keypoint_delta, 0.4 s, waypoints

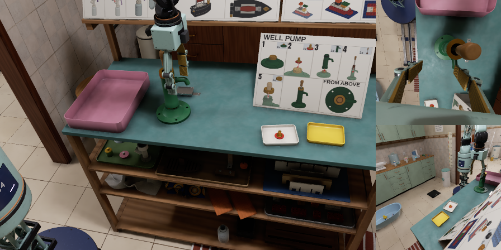R -114 722 1040, 1 100 1, 35 -2 94, 110. Base. Camera 935, -7 67 74, 99 11 0

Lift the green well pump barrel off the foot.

R456510563498500499498501499 B500500500
